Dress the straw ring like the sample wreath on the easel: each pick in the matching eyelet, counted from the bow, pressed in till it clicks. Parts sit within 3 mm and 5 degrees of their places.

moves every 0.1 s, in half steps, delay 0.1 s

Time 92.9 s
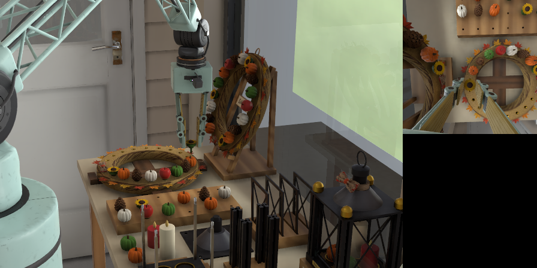C520 R493681738500600499401500486034e458523655

R501540502
R500534500
R500532500
R500528500
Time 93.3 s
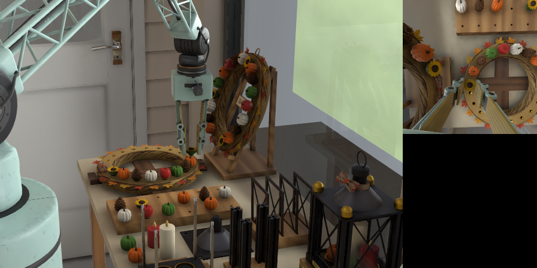C520 R493689738500600499401500486034e459528657

R500526500
R500524500
R500520500
R502522499
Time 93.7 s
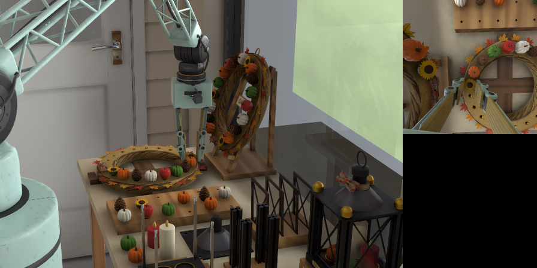C520 R493693738500600499401500486034e459531658

hold
hold
R502516499
R502510499500500500514
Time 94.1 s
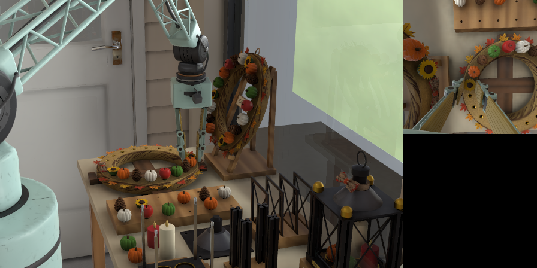C520 R493693738500600499401500486034e459531658

R502508499
hold
hold
hold
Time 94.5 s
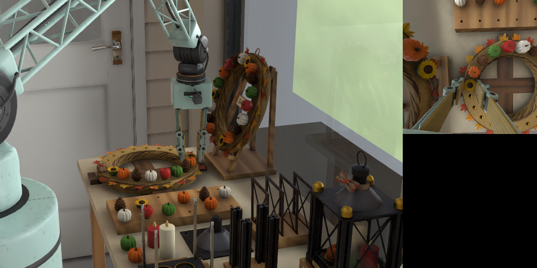C520 R493695738500600499401500486048e459532658

hold
hold
hold
R500480500
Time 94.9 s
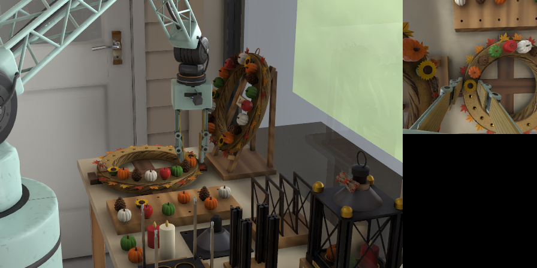C520 R493695738500600499401500486048e459531658

R499458498
R496442489500502500500
R494442473500506500500
R494454441498516501500
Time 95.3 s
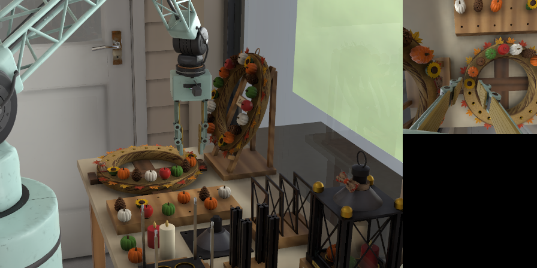C520 R492683734501600500401501490048e458521654

R498468411498524501500
R513486396498526501500
R528496395497526502500
R543500398497528502500
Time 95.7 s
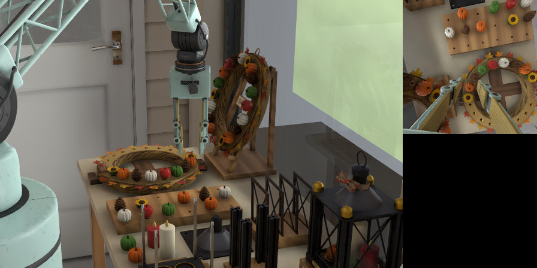C520 R495680715501600501400501507048e461506645

R555500402497528502500
R562498406497528502500
R565502408496526500500
R561506413496524500500
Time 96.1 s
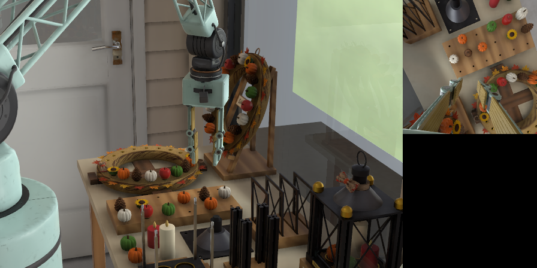C520 R508680695500600501404500527048e471500635

R556510416496524500500
R543518430496522500500
R530526447497516499500
R515528469497508499500
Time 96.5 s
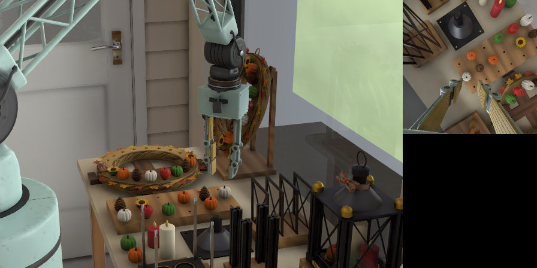C520 R517683680499600501409499542048e481499628

R507522484497504499500
R503512496
hold
hold
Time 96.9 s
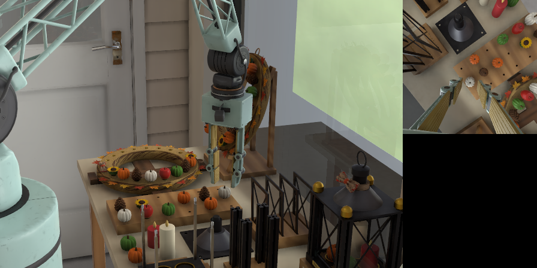C520 R518686678499600500410500543048e482501629

hold
R499514503
R499528503
R499540503
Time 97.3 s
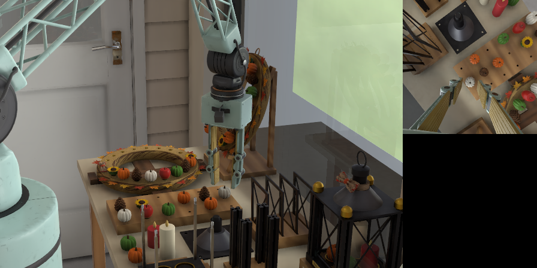C520 R518689678500600499410500543048e483503630

R498540501499500498460
R500532500499500498460
R499520498502500499460
R501510497502500499464
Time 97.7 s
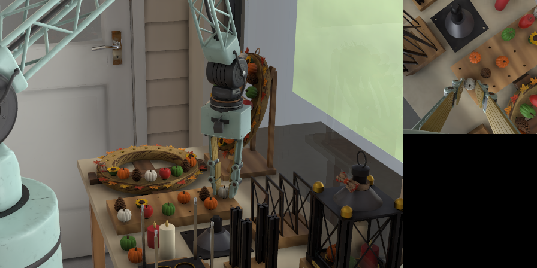C520 R518695678500600499410500543034e484508632

hold
hold
hold
hold
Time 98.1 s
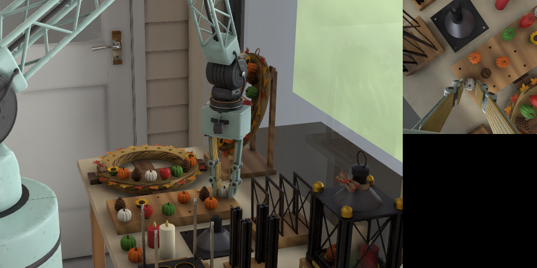C520 R518695678500600499410500543034e484508632

R499490498
R500466500500498500500
R498430505500494500500
R494410517498488501500
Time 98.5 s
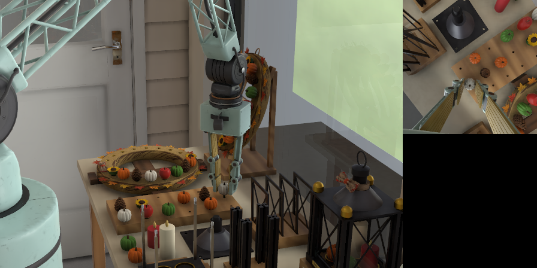C520 R518688679501600500409501542034e482502630

R483418539498478501500
R472440564498472501500
R460470584498468501500
R452490598498464501500
